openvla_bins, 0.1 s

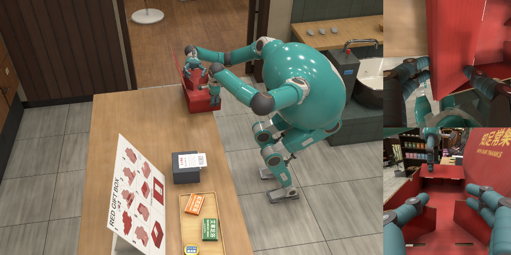R 22 -284 2065, 12 70 -71, -99 2 -15, 55, tips 0 -36 145, 12 35 147, -12 37 146. L 103 -147 1921, -4 46 89, -17 -88 45, 48, tips 0 33 145, 12 -32 147, -12 -32 147. Base. Camera 1218, -4 -76 -65

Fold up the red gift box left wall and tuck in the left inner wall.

128 128 128 128 128 128 110 128 128 128 128 128 128 128 128 128 128 129 128 128 128 128 96 128 128 128 128 128 128 128 128 128 128 128 128
